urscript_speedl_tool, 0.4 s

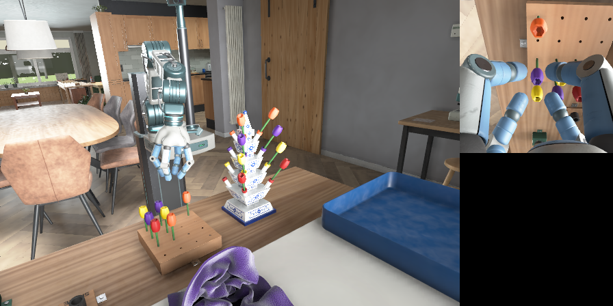R -208 350 848, -13 99 -9, -15 -11 -98, 38, tips 0 -28 157, 28 0 157, 0 28 158, -29 0 157. Base. Camera 1306, -2 32 95, 100 5 0

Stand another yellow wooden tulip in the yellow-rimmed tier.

speedl(in_tool([0.002, 0.146, 0.134, 0.06, 0.04, 0.05]), a=5)
rq_move(195)
set_thumb([0.000, 0.000, 0.000])
set_index([0.000, 0.000, 0.000])
set_middle([0.000, 0.000, 0.000])
set_ring([0.000, 0.000, 0.000])
set_base([0.000, 0.000, 0.000])
